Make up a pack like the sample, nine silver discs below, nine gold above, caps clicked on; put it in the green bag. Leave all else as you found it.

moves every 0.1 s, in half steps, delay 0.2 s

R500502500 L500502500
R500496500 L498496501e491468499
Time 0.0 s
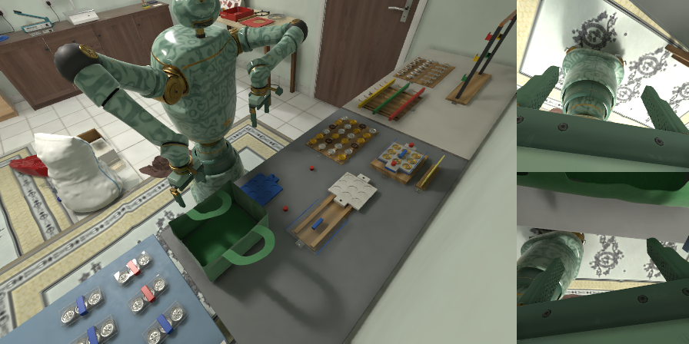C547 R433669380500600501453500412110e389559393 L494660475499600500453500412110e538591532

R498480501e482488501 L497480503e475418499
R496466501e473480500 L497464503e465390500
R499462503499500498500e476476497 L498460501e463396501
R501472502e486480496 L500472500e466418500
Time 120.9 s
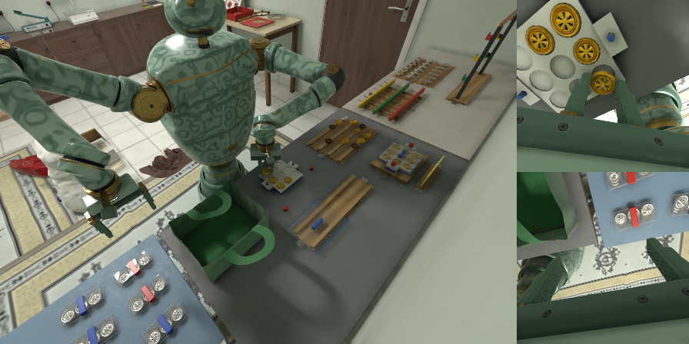C547 R408638334500600501427500432110e361548375 L498682413499600500400499504032e558606448

L500512500
L500508500
hold
hold
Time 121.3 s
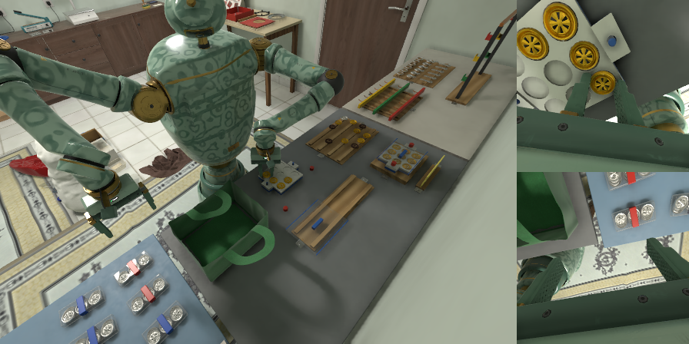C547 R409638334500600501427500432110e361548375 L498686413499600500400499504032e558608448

L499502503
hold
hold
hold
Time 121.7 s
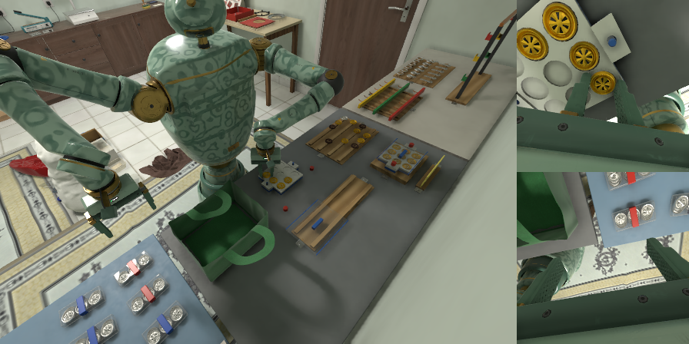C547 R409638334500600501427500432110e361548375 L498686413499600500400499504032e558608448

L500504500
hold
hold
L500500500
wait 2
L500504500
hold
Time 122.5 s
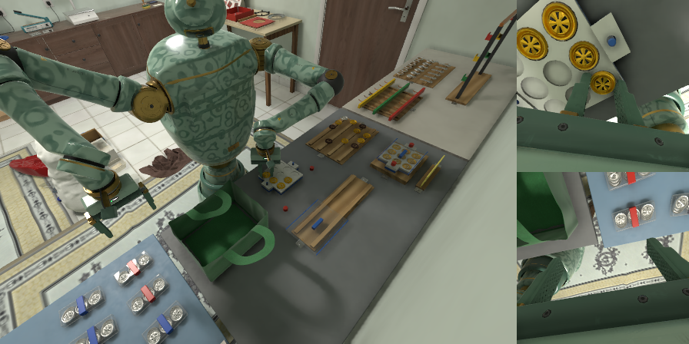C547 R409638334500600501427500432110e361548375 L498686413499600500400499504032e558608448

hold
hold
L501502502499500498505
hold
L498502501
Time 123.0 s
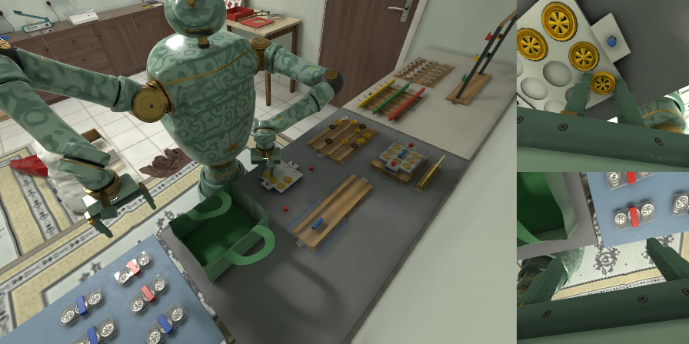C547 R409638334500600501427500432110e361548375 L498686413499600500400499504032e558608448

hold
hold
hold
hold
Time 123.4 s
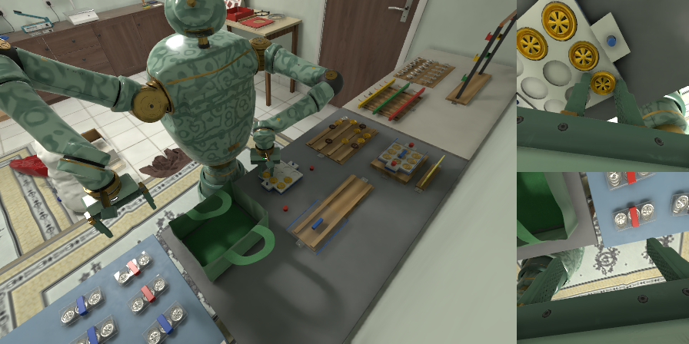C547 R409638334500600501427500432110e361548375 L498686413500600500400500504037e558608447

hold
L508490504
L520470511
L543464524
L574476542e552480580
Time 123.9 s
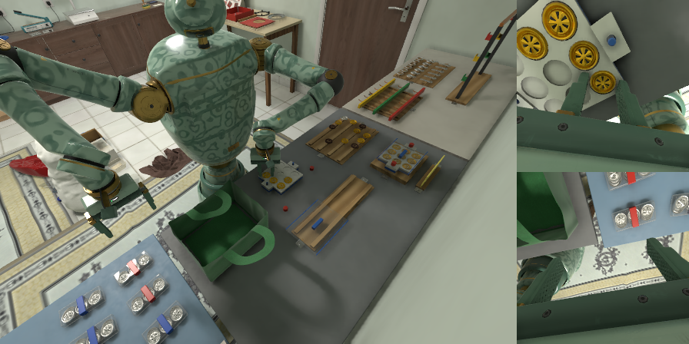C547 R408638334500600501427500432110e361548375 L499684413500600500400500504037e559605449

L594490553501500502503
L601500555
L601502555
L601502555
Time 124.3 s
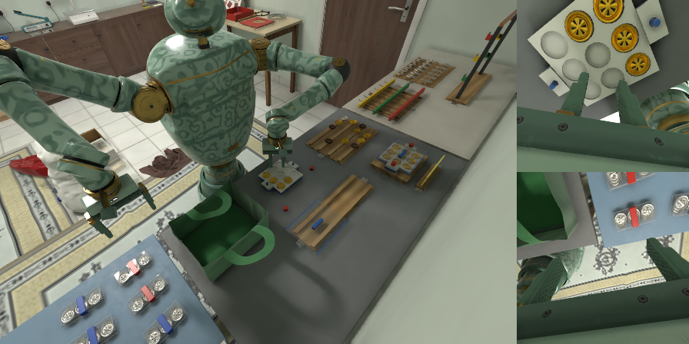C547 R409638334500600501427500432110e361548375 L515679422499600500400499504040e570603469

L601502555
L601504555
L601504555
L601502555
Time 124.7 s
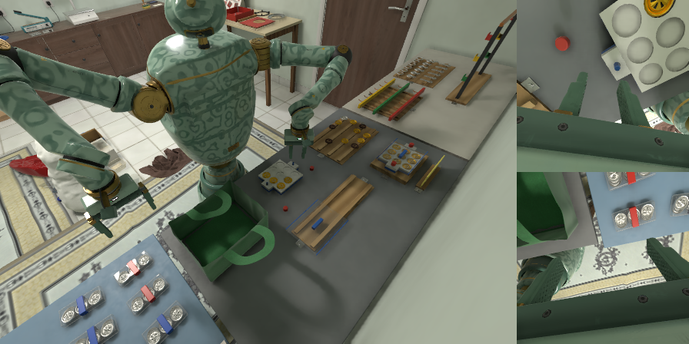C547 R409638334500600501427500432110e361548375 L536679433498600499400498504040e575602494

L601502555
L603502554
L603502554
L603502554
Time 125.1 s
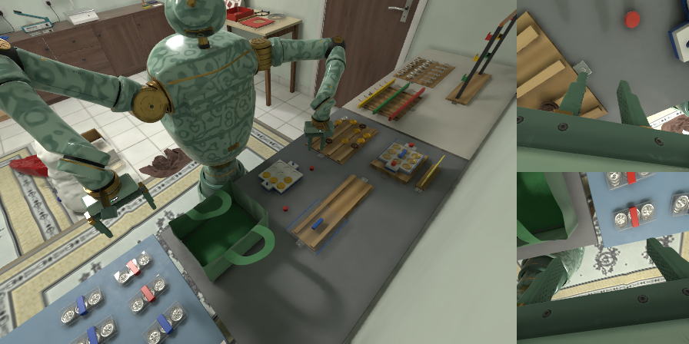C547 R409638334500600501427500432110e361548375 L555679443499600499400499504040e573601510

L600502553
L596502552
L583506546
L561512534
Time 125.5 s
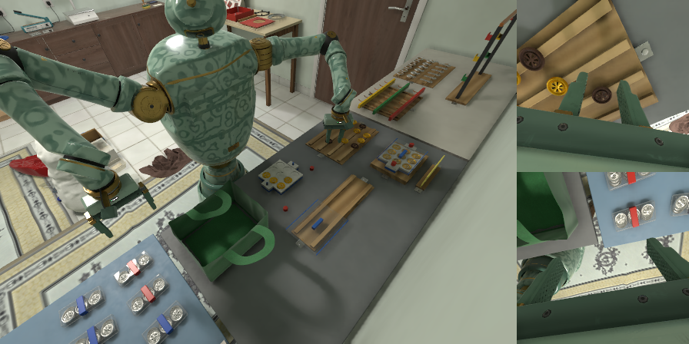C547 R409638334500600501427500432110e361548375 L577679454499600499400499504040e569601523

L537510518
L515506508
hold
hold
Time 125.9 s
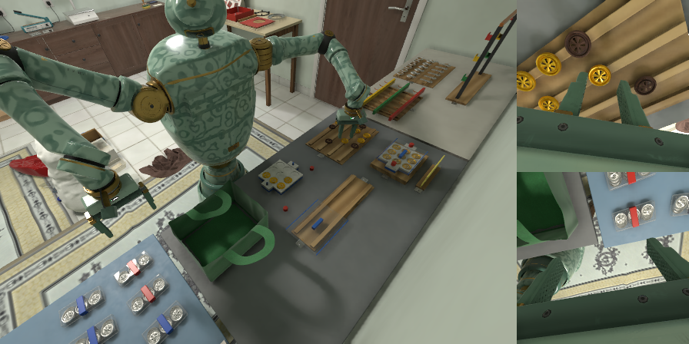C547 R409638334500600501427500432110e361548375 L590681462499600499400499504040e568601527

hold
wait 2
L499502498
hold
hold
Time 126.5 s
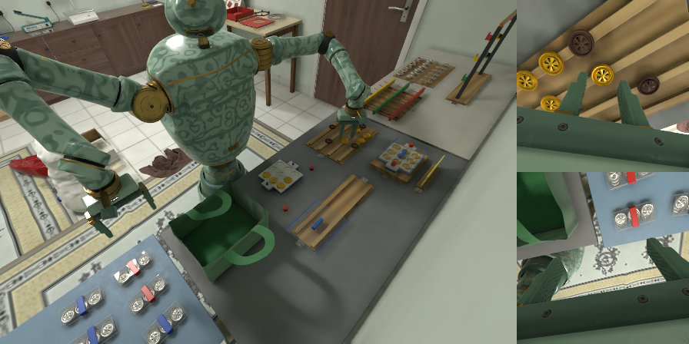C547 R409638334500600501427500432110e361548375 L591681462499600500400499504040e568601527

hold
L498516501
L500528500
L500530500
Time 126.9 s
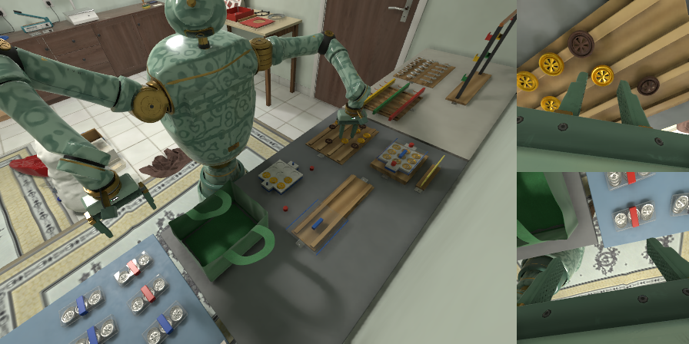C547 R409638334500600500427500432110e361548375 L591682462499600500400499504040e568602526

L501522502
L499514503
hold
hold
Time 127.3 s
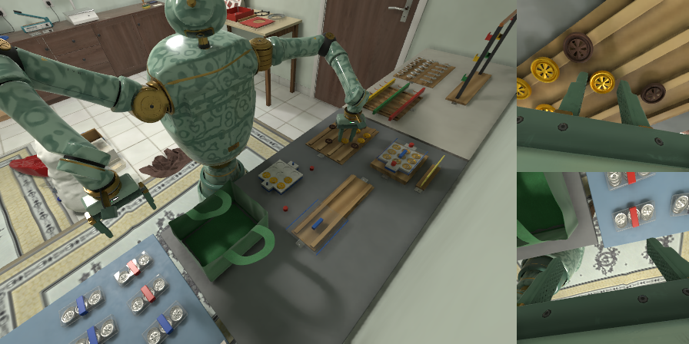C547 R409638334500600501427500432110e361548375 L591687462499600500400499504040e568603525

L500502500500500500490
hold
hold
hold
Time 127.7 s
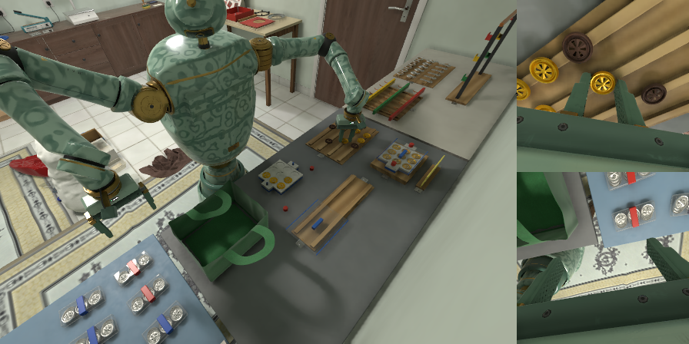C547 R409638334500600501427500432110e361548375 L591687462499600500400499504033e568603525

L500502500500500500496
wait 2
L489478493e499486504
L474458483e499480504
L443462465
L418482450
L404494440
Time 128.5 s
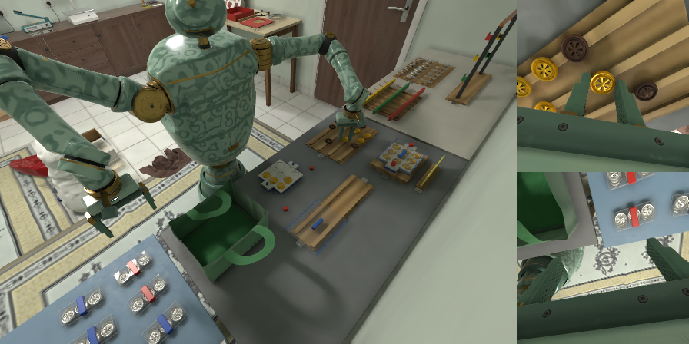C547 R409638334500600501427500432110e361548375 L588682460500600499400500504033e568601525

L401500438
L401502438
L401502438e518496423
L403502438
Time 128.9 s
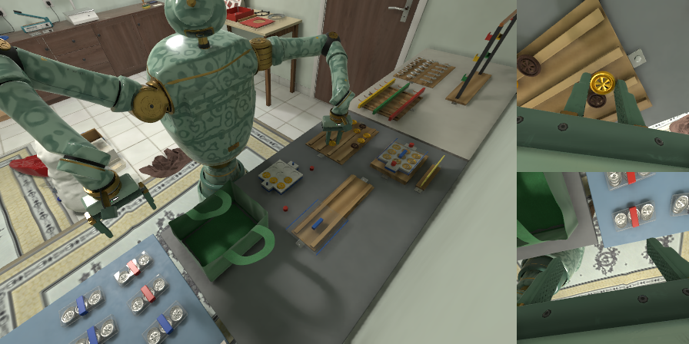C547 R409638334500600501427500432110e361548375 L567679447500600500400500504033e572601514

L401502438
L401502438
L404502440
L404502440
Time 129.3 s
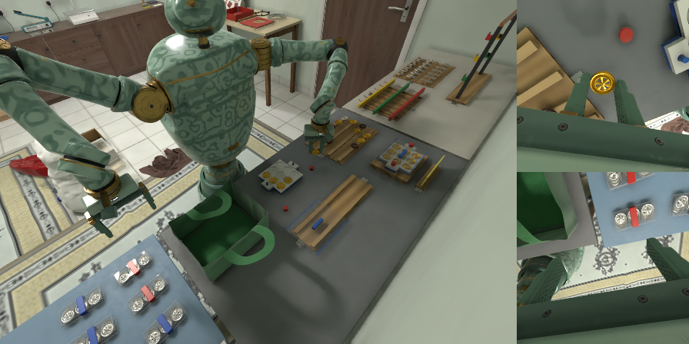C547 R409638334500600500427500432110e361548375 L549680435499600500400499504033e575601499

L401502438
L403502438
L411504442
L430508457
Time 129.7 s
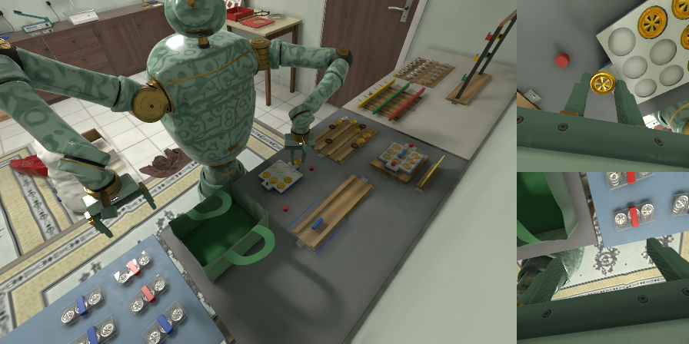C547 R409638334500600500427500432110e361548375 L525680421499600500400499504033e570602470

L453510470
L477508486
hold
hold
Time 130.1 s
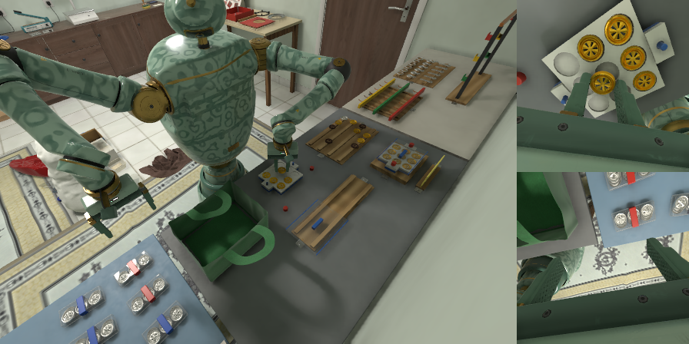C547 R408638334500600500427500432110e361548375 L512681412499600500400499504033e565603458

L501502502499502498500
L500502500
L500502500500500500500
L500504500
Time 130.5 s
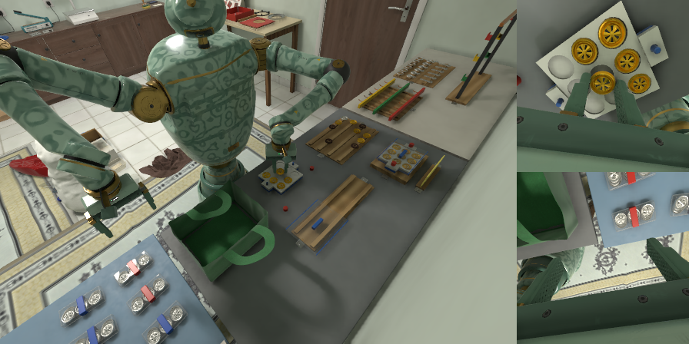C547 R409638334500600501427500432110e361548375 L512681412499600500400499505033e565603457

L503514501500500500500
L503524501
L501524502500502500500
L500518500
